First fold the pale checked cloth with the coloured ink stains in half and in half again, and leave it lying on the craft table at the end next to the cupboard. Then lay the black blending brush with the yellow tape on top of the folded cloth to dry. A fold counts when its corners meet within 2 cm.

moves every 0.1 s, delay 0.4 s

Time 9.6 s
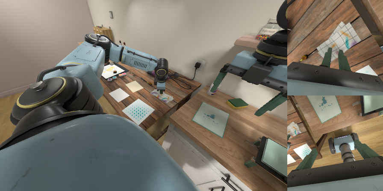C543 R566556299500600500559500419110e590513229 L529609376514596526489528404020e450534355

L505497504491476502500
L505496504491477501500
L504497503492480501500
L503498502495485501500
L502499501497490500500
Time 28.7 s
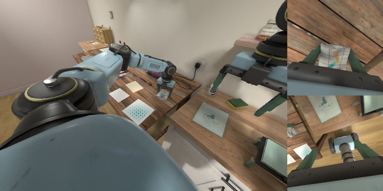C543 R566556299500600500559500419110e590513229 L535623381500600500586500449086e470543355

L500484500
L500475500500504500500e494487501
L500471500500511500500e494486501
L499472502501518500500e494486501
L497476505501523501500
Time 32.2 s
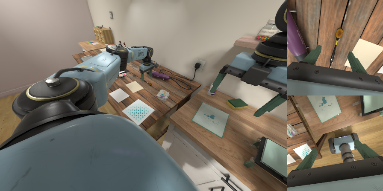C543 R566557299500600500559500419110e590513229 L503613423502600506424505435072e467544355

L499514501
L500508500
hold
hold
hold
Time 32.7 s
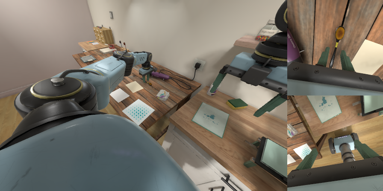C543 R566557299500600500559500419110e590513229 L502623424502600506424505436033e474551354

hold
L500500501500500500495
hold
L500501500500500500495
hold
L500500500500500500495
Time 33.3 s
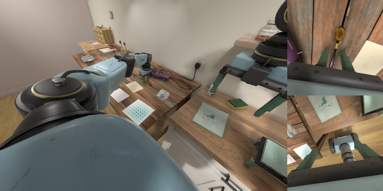C543 R566557299500600500559500419110e590513229 L502623424502600506423505436032e474551353

hold
L500500500500500500495
hold
L500500500500500500496
hold
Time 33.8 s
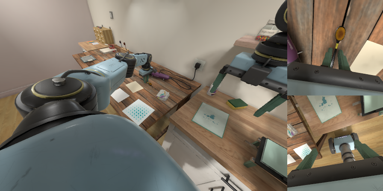C543 R566557299500600500559500419110e590513229 L502623424502600506423505436018e475551353

L500500500500500500497
hold
hold
hold
hold
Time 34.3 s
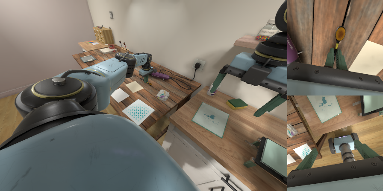C543 R566557299500600500559500419110e590513229 L502623424502600506423505436007e475551353

hold
L501490498
L503479495
L507469489499499501500e476476505
L512464482499498501500e477472505
L517469472499498501500
L521478465498498501500
L524488460
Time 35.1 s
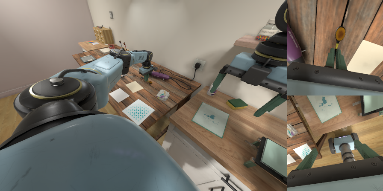C543 R566556299500600500559500419110e590513229 L504615422501600506424504435007e468544355

L527494458499498500500
L527497458499498500500
L527499458498498501500e503496501
L526504458e508498501
L524511460499499501500e510501501
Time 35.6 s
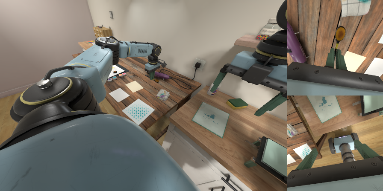C543 R566556299500600500559500419110e590513229 L514604405499600504426502433007e459537356

L519522468e511505500
L514529478
L507526487
L503519494499500499500
L501510498
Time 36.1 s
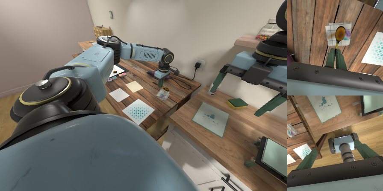C543 R566556299500600500559500419110e590513229 L528607383498600503428501430007e460536356

hold
hold
hold
L500499501500500500540
L500499501500500500540
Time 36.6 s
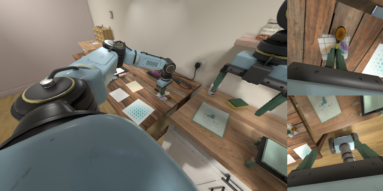C543 R566556299500600500559500419110e590513229 L531617378498600503428500430007e464540356

L500500500500500500540
L500500500500500500529
L500500500
hold
L500497500
L500492500
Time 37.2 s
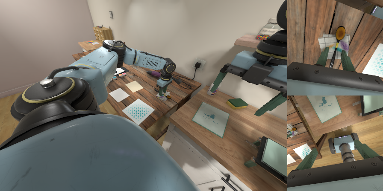C543 R566556299500600500559500419110e590513229 L531617378498600503428501430044e464540356

L500483500
L499474499
L498465498
L496459497
L494459497e489483499
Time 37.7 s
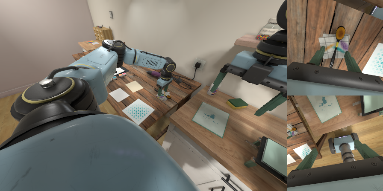C543 R566556299500600500559500419110e590513229 L531614378498600503428501430058e463538356

L493461496
L494467495
L495476497
L497485498
L499494499
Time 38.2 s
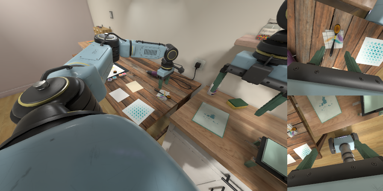C543 R566556299500600500559500419110e590513229 L529594377499600503428501430058e458531355

L500499500
hold
hold
hold
hold
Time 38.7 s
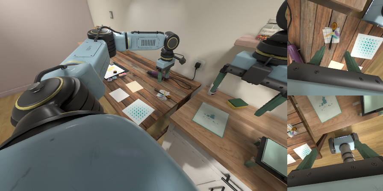C543 R566556299500600500559500419110e590513229 L527585375498600503428501430058e456529355

hold
hold
hold
hold
hold
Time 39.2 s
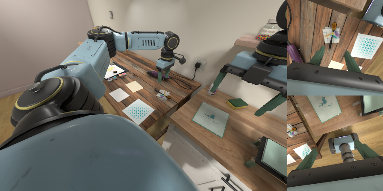C543 R566556299500600500559500419110e590513229 L527585375498600502428500430058e456529355

hold
hold
hold
hold
hold
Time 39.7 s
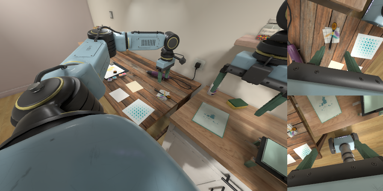C543 R566556299500600500559500419110e590513229 L527585375498600502428500430058e456529355

done
